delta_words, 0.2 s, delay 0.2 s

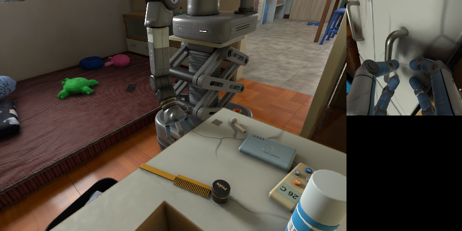R 13 440 505, 32 70 -63, -3 -66 -75, 26, tips 0 -20 123, 20 0 123, 0 20 123, -20 0 123. Camera 560, -3 54 84, 100 6 0

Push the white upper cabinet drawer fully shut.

R right 5 near 6 tipaway 0 open 1t500500500i504500501m500501500r500500500
